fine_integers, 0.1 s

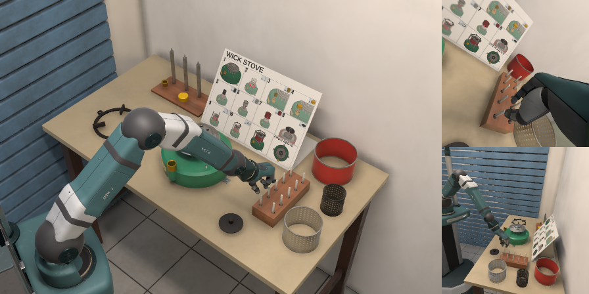R 685 48 126, 6 0 -100, 100 6 6, 7, tips 15 31 124, 16 63 125, 6 44 75. Base. Camera -6 -870 1427, 36 61 -70, 86 -51 0
68459,4849,12602,21276,22507,664,720,1540,3097,12404,1572,6268,12533,627,4366,7465,0,0,0

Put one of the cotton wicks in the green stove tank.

68433,4810,12262,21281,22496,651,738,1538,3082,12406,1554,6315,12540,624,4358,7466,0,0,0
